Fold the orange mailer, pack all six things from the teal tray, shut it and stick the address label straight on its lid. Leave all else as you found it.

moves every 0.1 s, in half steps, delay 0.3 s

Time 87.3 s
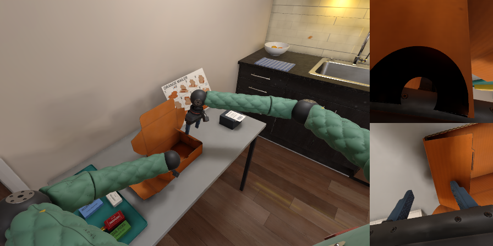C537 R500679459486599506432495426075e630629429 L449700417450572549431501428002e400608303

R497566505513500514500
R502564517518500519462e523542489
R506554526519500523500
R509542531519500523474
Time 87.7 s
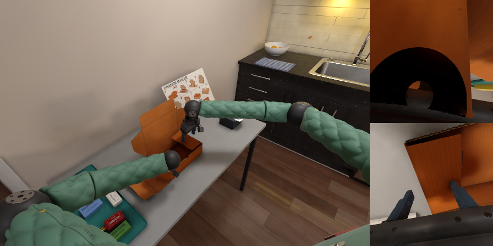C537 R496690455484598515432500426064e630636428 L449700417450572549431500428002e401608303

R506528516513500516500
R504516501505500505490
R503512497502500500483
hold
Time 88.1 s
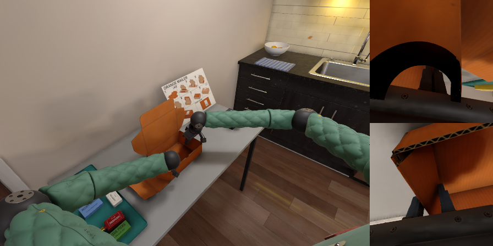C537 R495700459471592526432500426020e637641426 L449700417450572549430501428002e401608303

hold
hold
hold
hold
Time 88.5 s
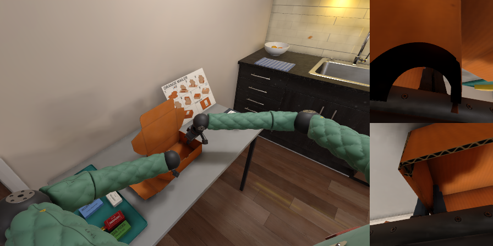C537 R496701460468591528433500426009e639643426 L449700417450572548431500428002e401608303

hold
R500514494500502500506
R498522493
R498532493
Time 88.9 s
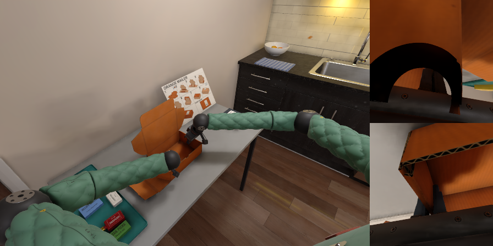C537 R496701460468591528433500426008e639643426 L449700417450572548431500428002e401608303

R500538494500502500506
R499534496
R499534496
R499540496
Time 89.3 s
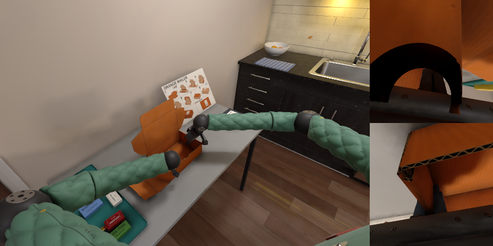C537 R496703460468590528433500426009e638644425 L449700416450572548431500428002e401608303

R497544497
R497542497
R497540497501502502506
hold
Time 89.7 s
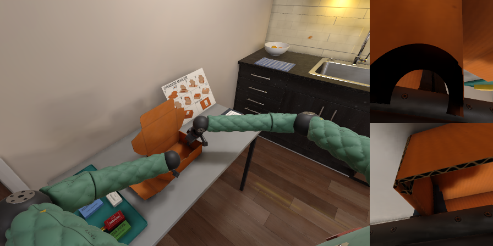C537 R497704460469591528433500426009e638645425 L449700416450572548431500428002e401608303

hold
hold
hold
hold
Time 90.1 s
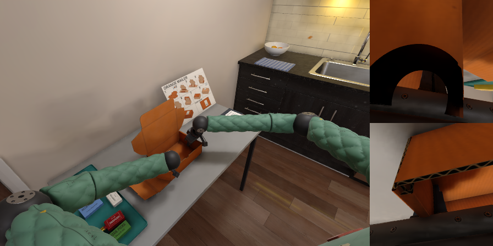C537 R497705460470592527433500426009e637645425 L449700416450572548431500428002e401609303

R494530500503502505490 L500506500500496500510
R493522502503500505500e495510497 L502504500500494500522
R491514504 L504502499500494500500
R490508506 L507492498500494500517
R497506503505502505500 L513454489
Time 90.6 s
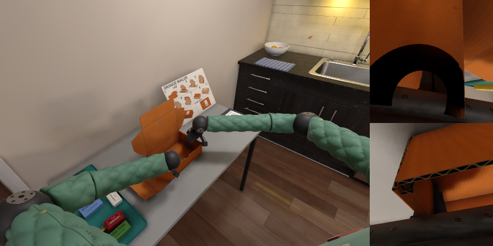C537 R497705460471592527433500426009e637644425 L449700417449572548432500427002e401609304

L519416480502494499510
L512406468503474486500
L504428460507452473512
L494458457509434463500
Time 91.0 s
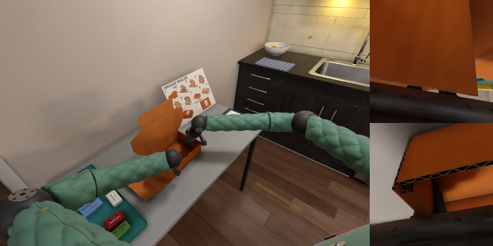C537 R495705460470592526434500424009e636644426 L450697416449572546433500425025e401607304

L486484457511424455512
L485498461512422453500e490526473
L485500461512422453512
L489498462510422453500
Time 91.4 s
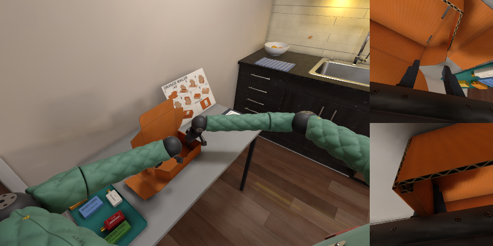C537 R495705460470592527434500425009e636644426 L450681407451582531469517406057e397606296

L489502462510424453509
L487520468509426455500
L487540478506434460500
L494562500499454471500e504536501
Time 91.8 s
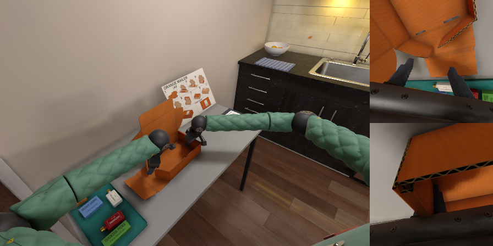C537 R495705460470592527434500425009e636644426 L447682400467593515526524407071e395610288

L503572521494476482500
R504508501 L527550542
L546520557498498500506
L553500561
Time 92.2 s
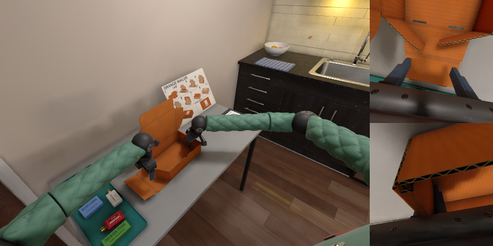C537 R495705460470592527434500425009e637644426 L444692397492599507573511432080e394619282

L554496557502500500520
L551496552
L546498547500500500510
L545498544e531508566
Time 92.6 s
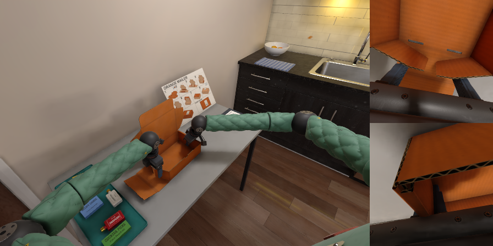C537 R495705461471592526434500425009e636644426 L452697407493600505575508434086e398621293

L540496539e527502556
L516494535
L492490525502502500490
L487462501502502500490
